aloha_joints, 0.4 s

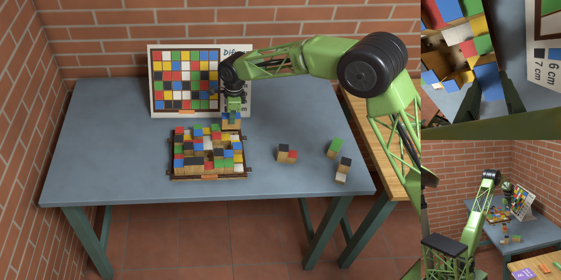R joints -10 41 84 0 56 -46, 939 150 102, 0 0 -100, 82 -57 0, 34. Torso joints 541. Base. Camera 221 805 1074, 52 -41 -75, -61 -80 1
[-0.169, 0.709, 1.459, 0.001, 0.971, -0.796, 0.33, 0.541, 0.000, 0.000, 0.000]

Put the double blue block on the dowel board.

[-0.169, 0.716, 1.468, 0.001, 0.955, -0.795, 0.00, 0.541, 0.000, 0.000, 0.000]
